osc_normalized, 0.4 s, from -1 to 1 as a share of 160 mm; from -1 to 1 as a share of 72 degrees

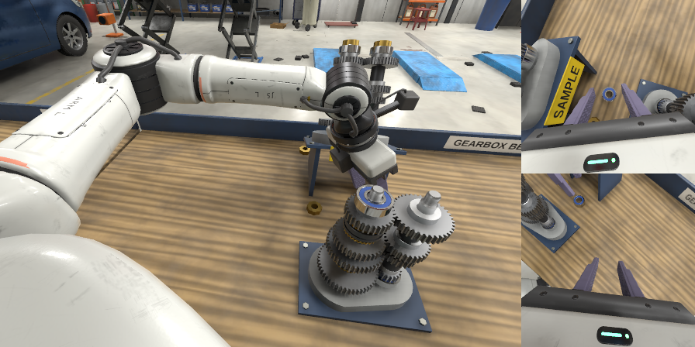R 593 -173 146, 19 41 -89, 91 -41 0, 46. L 567 123 88, 38 -23 -89, -52 -85 0, 63. Base. Head 40 40. Camera 135 55 458, 58 49 -65, 65 -76 0

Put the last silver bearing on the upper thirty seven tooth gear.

[0.000, 0.000, 0.000, 0.000, 0.000, 0.000, 0.29, 0.011, 0.003, -0.254, -0.004, 0.000, -0.005, 0.01, 0.000, 0.000, 0.000, 0.000, 0.000]
